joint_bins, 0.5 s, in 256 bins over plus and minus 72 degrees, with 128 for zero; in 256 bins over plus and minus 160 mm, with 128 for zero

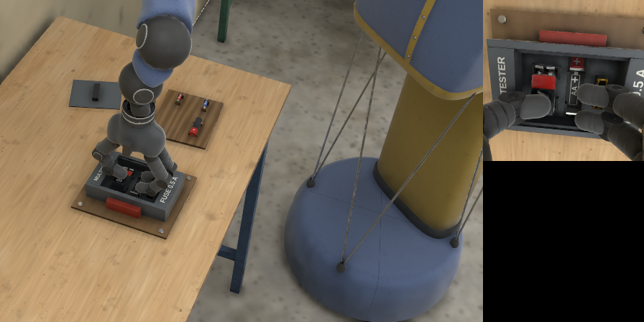R joints 108 5 -118 76 -70 20 30, 881 65 45, 4 -4 -100, -65 76 -6, 25, tips 0 -24 158, 15 23 160, -15 23 161. Torso joints 588. Base. Camera 1354 1005 1243, -42 -54 -73, -85 52 10

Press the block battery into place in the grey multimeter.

128 129 128 130 128 127 129 43 128 128 128 128 128 128 128 128 128 128 128 128 128
